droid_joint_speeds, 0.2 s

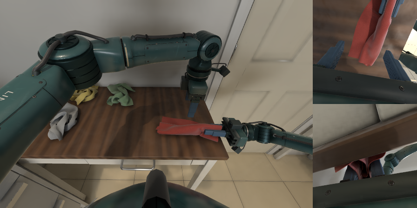R joints 57 69 -92 94 4 61 -118, 405 -197 882, 9 100 -1, -98 9 15, 19. L joints 101 -9 -94 66 101 -89 -21, 450 -123 970, 2 0 -100, -100 9 -2, 79. Torso joints 344. Base. Head 0 42. Camera 113 0 1278, 74 0 -67, 0 -100 0

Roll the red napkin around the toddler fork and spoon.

[0.09, -0.01, -0.10, -0.01, 0.04, -0.03, 0.65, 0.88, 0.00, 0.00, 0.00, 0.00, 0.00, 0.00, 0.00, 0.28, 0.002, 0.000, 0.000, 0.00, 0.00, 0.00]
